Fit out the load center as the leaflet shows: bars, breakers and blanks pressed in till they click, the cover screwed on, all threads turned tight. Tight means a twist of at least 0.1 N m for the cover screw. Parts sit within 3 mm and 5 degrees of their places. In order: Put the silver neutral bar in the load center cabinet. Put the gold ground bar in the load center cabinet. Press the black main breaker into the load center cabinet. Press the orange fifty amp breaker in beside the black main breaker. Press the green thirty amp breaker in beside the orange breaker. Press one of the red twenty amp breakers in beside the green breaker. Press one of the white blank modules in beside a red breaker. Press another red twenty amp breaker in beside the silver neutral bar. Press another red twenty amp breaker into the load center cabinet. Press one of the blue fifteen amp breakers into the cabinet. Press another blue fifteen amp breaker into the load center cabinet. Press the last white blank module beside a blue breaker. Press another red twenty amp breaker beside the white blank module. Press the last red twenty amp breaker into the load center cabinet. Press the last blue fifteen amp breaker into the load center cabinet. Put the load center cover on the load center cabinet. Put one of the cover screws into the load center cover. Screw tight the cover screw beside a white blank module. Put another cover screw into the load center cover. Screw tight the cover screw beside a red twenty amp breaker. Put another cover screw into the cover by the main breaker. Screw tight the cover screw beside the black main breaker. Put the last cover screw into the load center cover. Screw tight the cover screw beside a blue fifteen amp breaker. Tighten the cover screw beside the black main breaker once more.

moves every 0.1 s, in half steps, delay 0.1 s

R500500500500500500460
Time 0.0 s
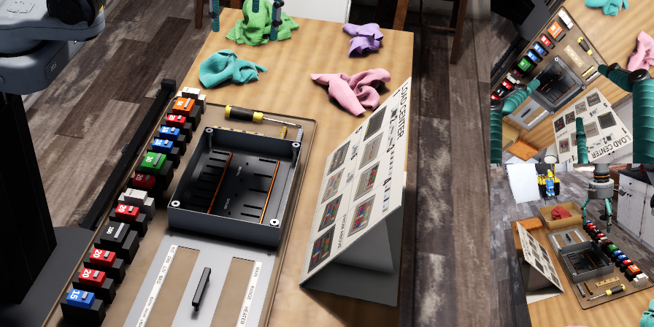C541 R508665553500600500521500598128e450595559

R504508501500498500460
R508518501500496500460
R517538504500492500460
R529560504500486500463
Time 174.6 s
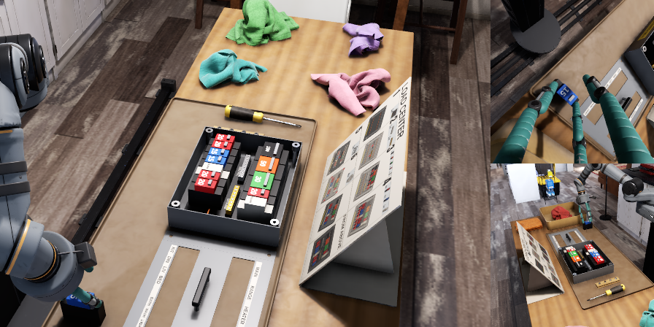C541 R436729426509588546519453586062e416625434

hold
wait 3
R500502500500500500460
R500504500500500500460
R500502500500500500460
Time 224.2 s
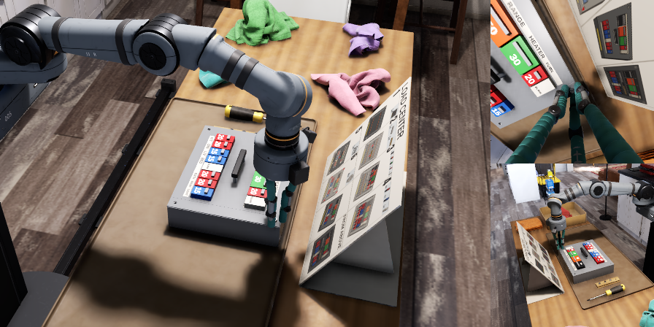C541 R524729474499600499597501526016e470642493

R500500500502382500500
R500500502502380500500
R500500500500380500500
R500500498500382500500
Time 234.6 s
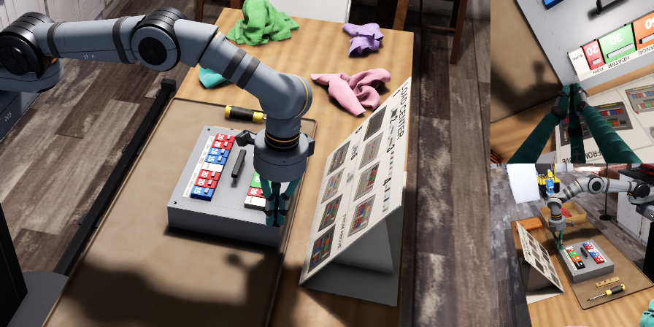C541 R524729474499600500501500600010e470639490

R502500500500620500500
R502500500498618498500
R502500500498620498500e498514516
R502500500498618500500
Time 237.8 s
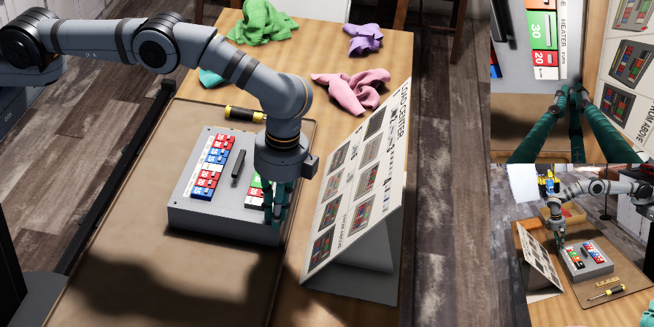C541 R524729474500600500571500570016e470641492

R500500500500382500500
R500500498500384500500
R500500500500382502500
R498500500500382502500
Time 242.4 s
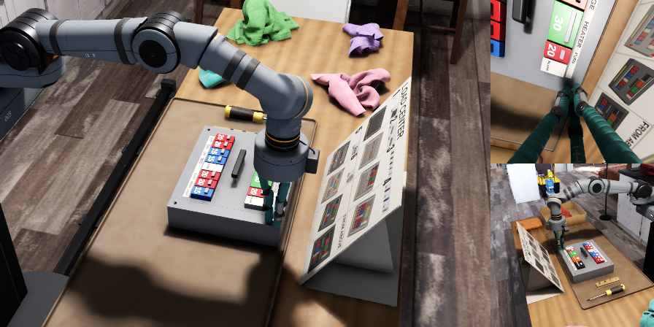C541 R524729474499600500571500570009e471641492

R502500500498572500500
R500500500500488500500
hold
hold
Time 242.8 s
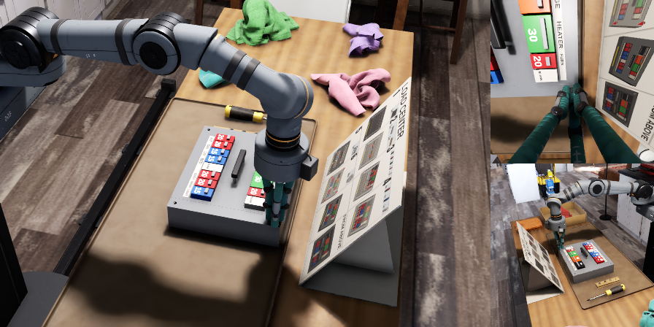C541 R524729474499600500577500564009e470641492

hold
hold
R500502500500550500500
R500502500500598500500
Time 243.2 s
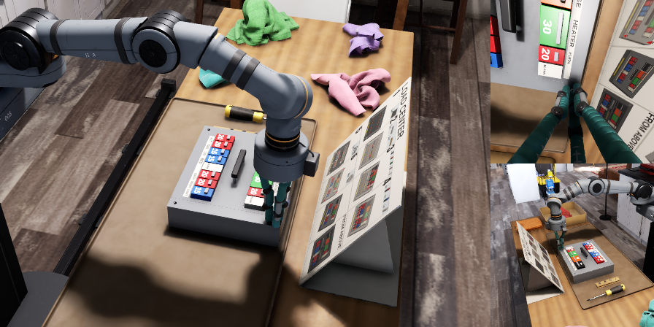C541 R524729474499600501576500565009e470641492

R500502500498616500500
R500502500498614500500
R500502500500618500500e498526510
R500502500500616500500
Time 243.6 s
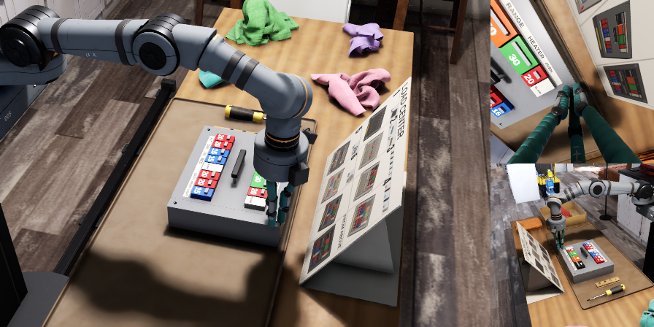C541 R524729474499600500598501481009e470645494

R500502500500618500500
R500502500500610500511
R500502500500568502500
R500502500500524502500
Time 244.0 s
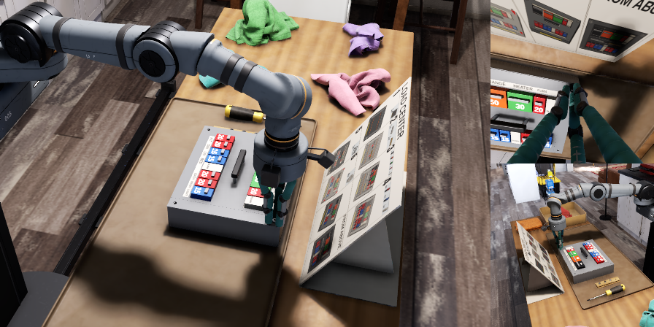C541 R524729474500600501559501420011e470648495

hold
hold
hold
R500500498
hold
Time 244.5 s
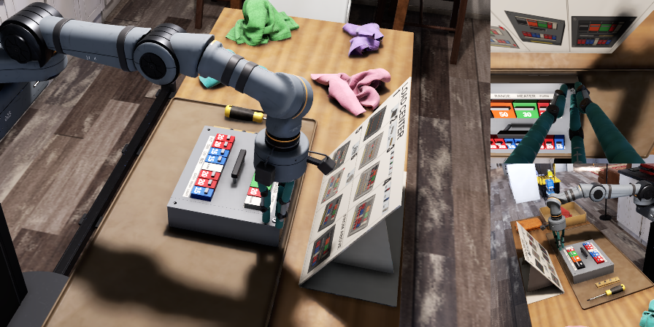C541 R524729474499600501550501413020e470649494

hold
hold
hold
hold
R500486502
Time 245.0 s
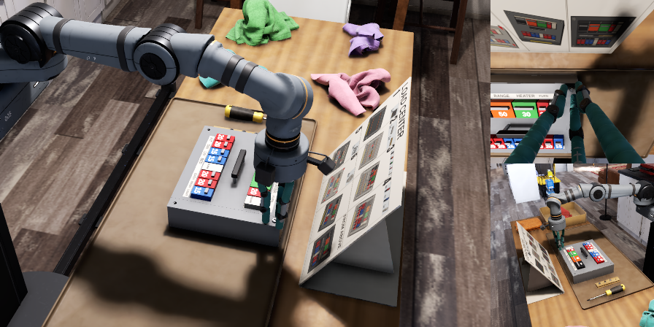C541 R524729474499600501550501414020e470649494

R501474506
R499466520
R497466535500498500500
R495476537500484500500
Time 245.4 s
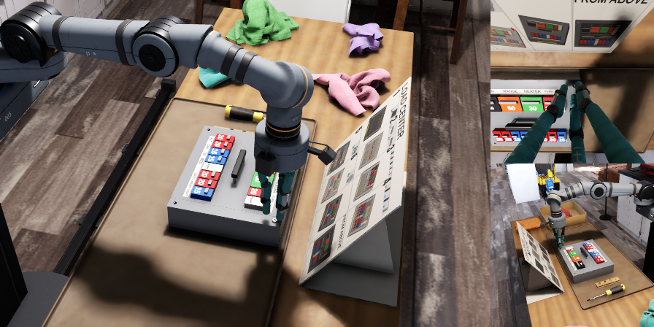C541 R524723477499600501551501414020e470645496

R497488533500466500500
R495496537500446500500
R495498549500432500500
R495498572498422500500e492478556
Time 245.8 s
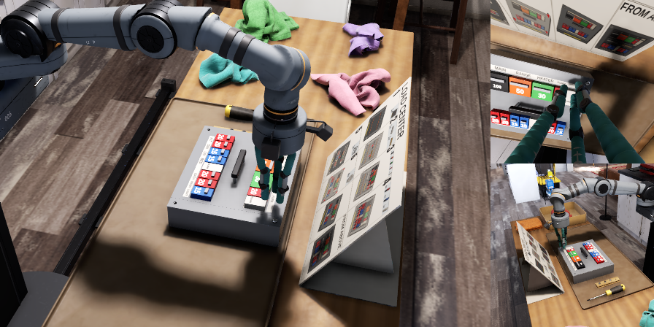C541 R523721486500600501579501439020e468638504

R493500586498420500500e491478564
R490500595500416502500e489476564
R491500590500418502500
R491500590500418500500
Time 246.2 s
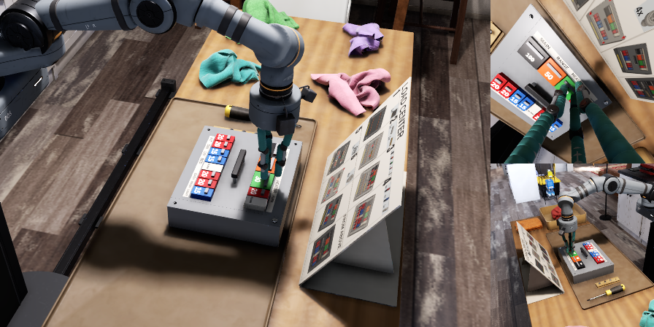C541 R521721506499600500600501497020e466633518

R492500592500416500500
R492500594500416500500
R494500592500416502500
R492500592500416502500
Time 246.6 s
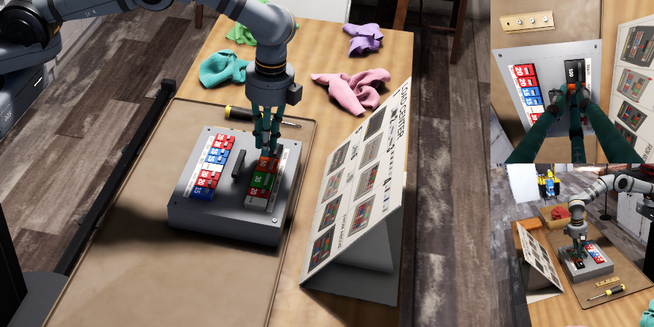C541 R519721526500600499582501557020e464629531

R491500590502418500500
R493500588502416500500
R493502578500416500500
R495506559500422500500e497502535
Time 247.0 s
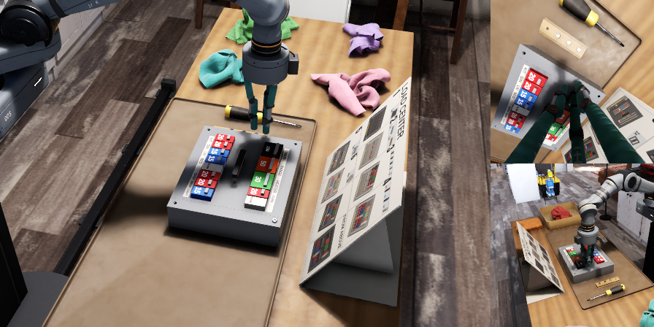C541 R517721543500600499540501592020e463627539

R496506543502430500500e496506525
R497508533502444500500e500504516
R498512531500458500500
R498530539500478500500
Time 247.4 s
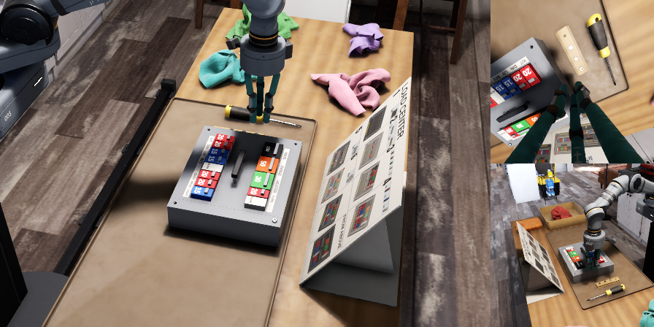C541 R516723552500600500493500600020e462627545

R497546547
R496552539500500500500
R497548523
R501534508
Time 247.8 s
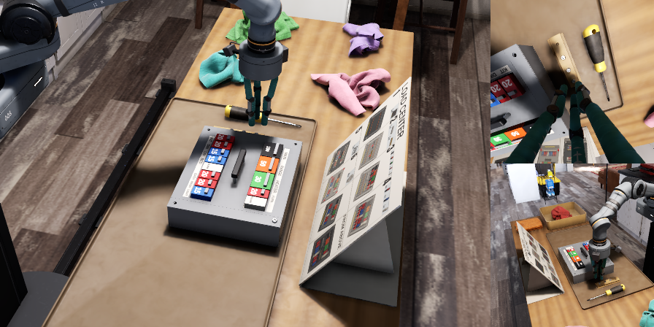C541 R515734561500600499487501599020e463634551

R500520502
R500510500
hold
hold
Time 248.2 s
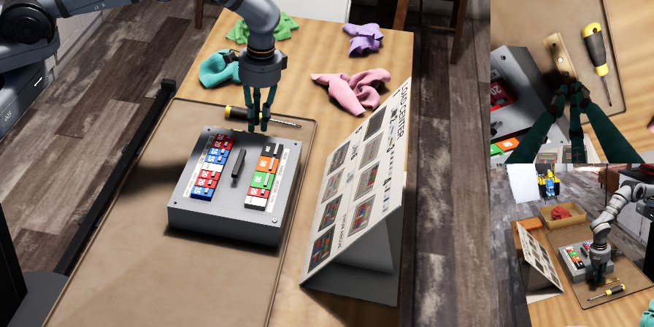C541 R515736561500600500487500599020e464636551

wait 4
R500508500500498500500
R498516500
R498522500
R498524498
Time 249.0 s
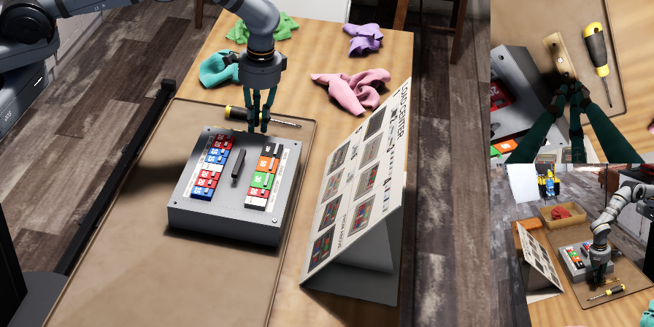C541 R515738561500600500486500599020e464637551

R500520498
R502512500
hold
hold
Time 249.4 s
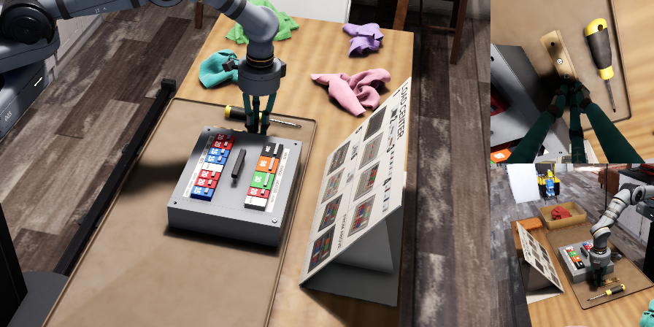C541 R515742561500600500486500599020e465639551

R498500500502500500487
hold
R500500500
hold
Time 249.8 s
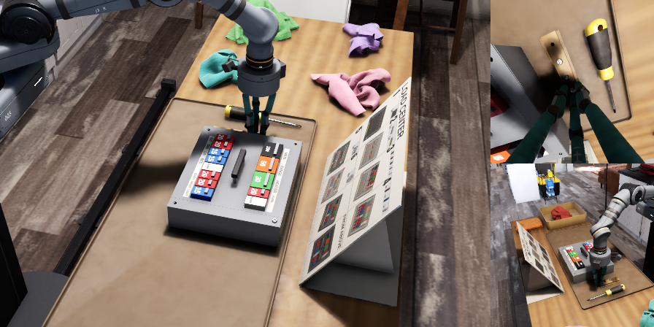C541 R515742561500600501486500599016e465639551

hold
hold
R500500500500500500496
hold
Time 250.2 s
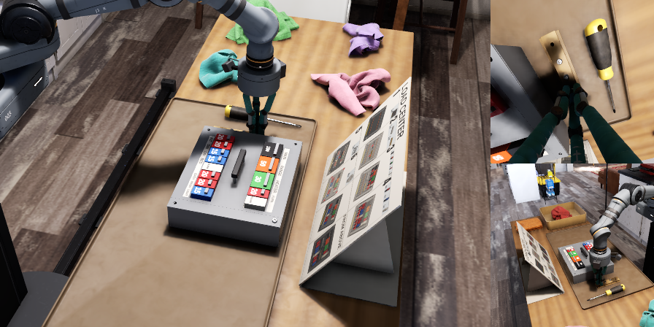C541 R515742561500600501486499599010e465639551

hold
hold
R500488500
R498472498
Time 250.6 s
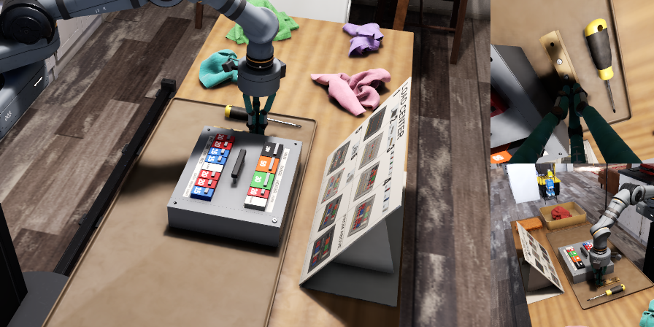C541 R515742561500600501486499599009e465638551

R487452494
R476440491498498502500
R470446488498494502500
R468464489500484502500
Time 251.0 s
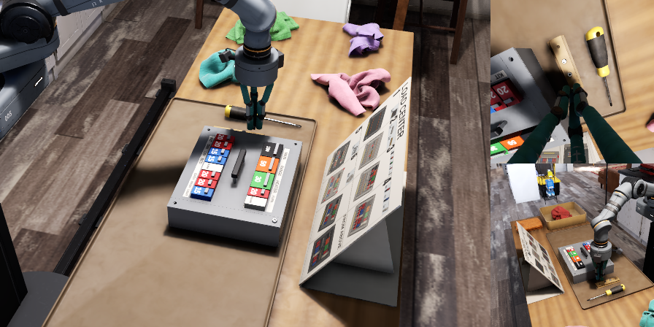C541 R512731560500600500485500599009e460628551

R474480490500460502500
R481488493498436500500
R483490492498424500500
R480490491500420500500
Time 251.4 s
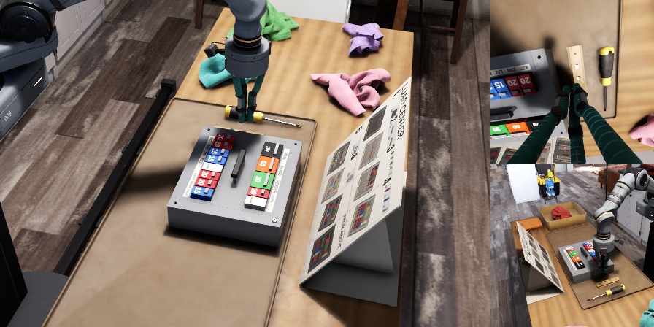C541 R507727558500600500451500587009e457621549

R478492489500420502500e487482494
R476494491500420502500
R474494492498420500500
R472496490498418500500
